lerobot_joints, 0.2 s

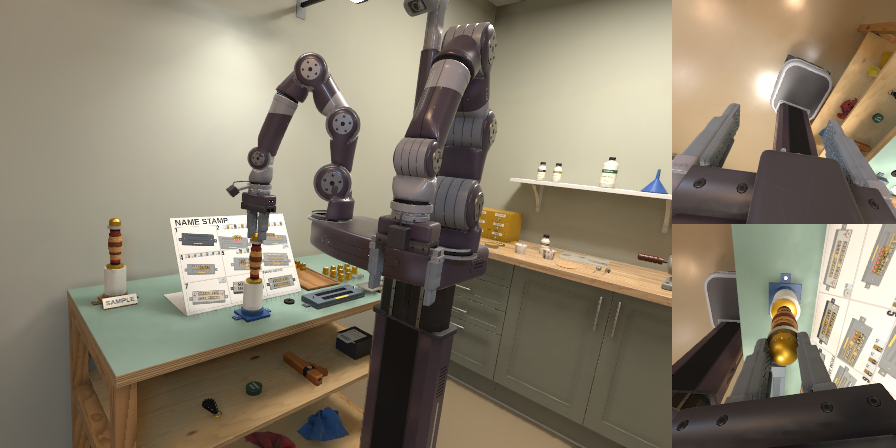R joints 47 -5 29 135 0 20 120, 204 -341 1111, 0 1 -100, 22 -97 -1, 30. L joints 11 -13 32 129 0 32 0, 275 232 1147, -1 0 -100, 20 -98 0, 94. Torso joints 865. Base. Camera 806 596 1363, -69 -70 -18, -72 69 10
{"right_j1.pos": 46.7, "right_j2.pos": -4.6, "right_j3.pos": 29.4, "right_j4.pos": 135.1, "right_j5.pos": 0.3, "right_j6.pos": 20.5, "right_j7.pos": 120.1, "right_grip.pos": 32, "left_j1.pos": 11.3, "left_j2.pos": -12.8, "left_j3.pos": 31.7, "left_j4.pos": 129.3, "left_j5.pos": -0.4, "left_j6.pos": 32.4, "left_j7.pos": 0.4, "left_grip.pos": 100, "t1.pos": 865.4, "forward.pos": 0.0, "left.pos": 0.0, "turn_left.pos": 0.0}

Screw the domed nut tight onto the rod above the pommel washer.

{"right_j1.pos": 46.7, "right_j2.pos": -4.7, "right_j3.pos": 29.3, "right_j4.pos": 135.1, "right_j5.pos": 0.4, "right_j6.pos": 20.6, "right_j7.pos": 120.3, "right_grip.pos": 0, "left_j1.pos": 11.3, "left_j2.pos": -12.8, "left_j3.pos": 31.7, "left_j4.pos": 129.3, "left_j5.pos": -0.4, "left_j6.pos": 32.4, "left_j7.pos": 0.4, "left_grip.pos": 100, "t1.pos": 865.4, "forward.pos": -0.2, "left.pos": 0.0, "turn_left.pos": 0.0}
